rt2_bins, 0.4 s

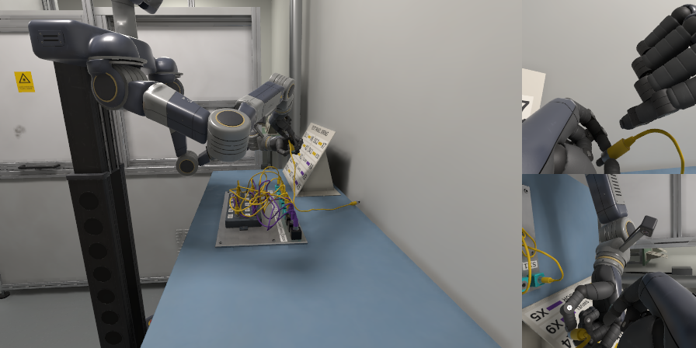R 535 83 262, 56 33 -77, -50 86 0, 12, tips 15 27 124, 15 66 125, 6 44 74, -10 40 66, -21 39 60. L 559 86 203, 23 -89 -39, -89 -3 -46, 2, tips 19 -34 107, 18 -57 107, 6 -45 62, -10 -43 56, -22 -42 51. Base. Camera 384 -953 405, 5 96 -26, 100 -5 -1

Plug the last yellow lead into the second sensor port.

0 131 125 129 138 138 136 222 128 128 128 128 128 128 128 128 128 128 128 128 128 128 128 128 128 128 128 128 128 255 128 128 128 128 128 128 128 128 128 128 128 128 128 128 128 128 128 128
